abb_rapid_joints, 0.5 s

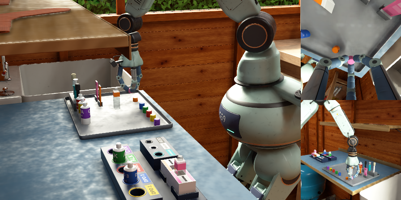R joints 37 29 114 8 31 45, 342 -277 44, 1 -1 -100, 2 -100 1, 14, tips 0 -15 146, 13 7 146, -13 8 146. Torso joints 286. Base. Camera 718 1226 512, -27 -91 -32, -96 29 -1
MoveAbsJ [37.5,28.7,114.1,8.2,31.3,44.8], vmax, fine, tool0;
g_MoveTo 14.2;
Set_thumb [0.0,-14.8,145.8];
Set_index [13.1,7.4,145.7];
Set_middle [-13.0,8.2,146.0];
Set_torso [286.5];
Set_base [0.0,0.0,0.0];

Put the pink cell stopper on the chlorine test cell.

MoveAbsJ [22.3,19.8,123.8,5.1,29.6,62.4], vmax, fine, tool0;
g_MoveTo 0.3;
Set_thumb [0.0,-7.9,142.7];
Set_index [4.1,2.9,141.2];
Set_middle [-3.5,0.7,140.5];
Set_base [-0.2,-0.1,0.0];
